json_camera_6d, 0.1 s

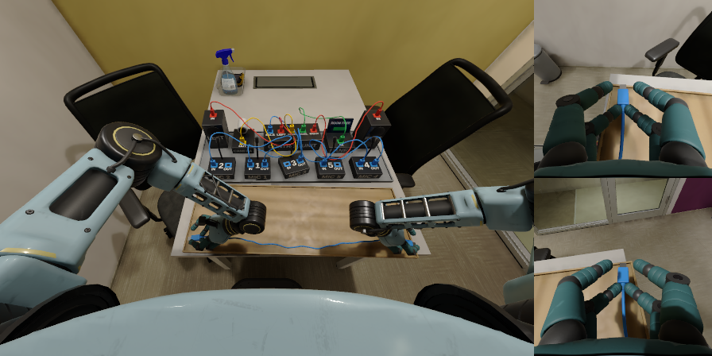R 430 191 577, 82 41 40, -16 83 -53, 26, tips 19 -21 131, 19 21 131, -19 9 129, -19 -9 129. L -217 183 595, -82 36 44, -8 -84 53, 26, tips 19 21 131, 19 -21 131, -19 -9 129, -19 9 130. Base. Head 0 57. Camera 688, 0 -54 -84
{"right": {"position": [0.430, 0.191, 0.577], "rotation": [0.554, -0.364, -0.749, -0.163, 0.835, -0.526], "gripper": 0.026, "thumb": [0.019, -0.021, 0.131], "index": [0.019, 0.021, 0.131], "middle": [-0.019, 0.009, 0.129], "ring": [-0.019, -0.009, 0.129]}, "left": {"position": [-0.217, 0.183, 0.595], "rotation": [-0.564, -0.404, -0.720, -0.077, -0.843, 0.533], "gripper": 0.026, "thumb": [0.019, 0.021, 0.131], "index": [0.019, -0.021, 0.131], "middle": [-0.019, -0.009, 0.129], "ring": [-0.019, 0.009, 0.130]}, "base": [0.000, 0.000, 0.000], "head": [-0.002, 1.000]}

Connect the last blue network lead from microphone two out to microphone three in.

{"right": {"position": [0.402, 0.143, 0.537], "rotation": [0.666, -0.198, -0.720, -0.309, 0.805, -0.507], "gripper": 0.026, "thumb": [0.019, -0.021, 0.131], "index": [0.019, 0.021, 0.131], "middle": [-0.019, -0.005, 0.122], "ring": [-0.019, 0.004, 0.123]}, "left": {"position": [-0.211, 0.144, 0.554], "rotation": [-0.678, -0.208, -0.705, -0.284, -0.811, 0.512], "gripper": 0.025, "thumb": [0.019, 0.021, 0.131], "index": [0.019, -0.021, 0.131], "middle": [-0.019, 0.006, 0.122], "ring": [-0.019, -0.004, 0.123]}, "base": [0.000, 0.000, 0.000], "head": [-0.001, 1.000]}
